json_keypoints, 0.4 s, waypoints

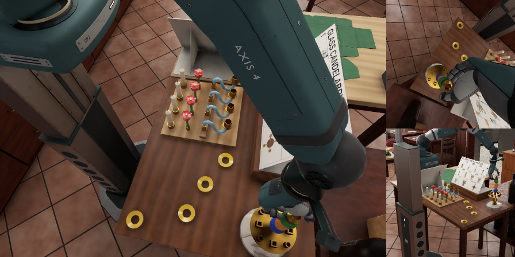R 636 -254 296, 59 -10 -80, -79 14 -60, 41, tips 15 19 124, 22 75 125, 4 75 125. Base. Camera 476 -380 799, -15 50 -86, 98 21 -5
{"arm": {"points": [564.6, -241.3, 391.5, 659.9, -257.9, 314.0, 611.5, -249.5, 277.1], "thumb": [14.9, 18.7, 124.5], "index": [21.5, 75.1, 125.1], "middle": [3.8, 75.0, 125.1]}, "base": [0.0, 0.0, 0.000]}

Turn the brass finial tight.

{"arm": {"points": [570.6, -286.0, 392.1, 658.7, -246.4, 314.5, 614.0, -266.4, 277.7], "thumb": [14.7, 18.7, 124.5], "index": [21.5, 75.4, 125.1], "middle": [3.8, 75.1, 125.0]}}
